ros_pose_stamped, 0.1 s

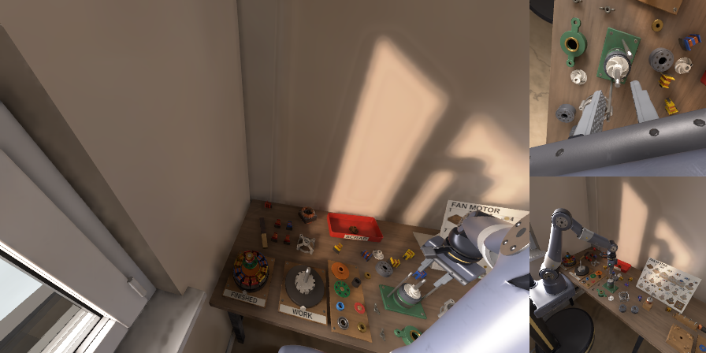R 425 -226 203, 1 0 -100, 79 62 1, 36. Base. Camera 24 179 764, 77 24 -59, 30 -95 0
pose: {position: {x: 0.4245, y: -0.2261, z: 0.2031}, orientation: {x: 0.439, y: 0.899, z: 0.001, w: 0.005}}
gripper: {position: 0.0359}
base: {forward: 0.0000, left: 0.0000, turn_left: 0.000}

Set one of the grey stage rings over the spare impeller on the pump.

pose: {position: {x: 0.4231, y: -0.2402, z: 0.2208}, orientation: {x: 0.395, y: 0.919, z: 0.001, w: 0.004}}
gripper: {position: 0.0699}
base: {forward: 0.0001, left: 0.0001, turn_left: 0.000}
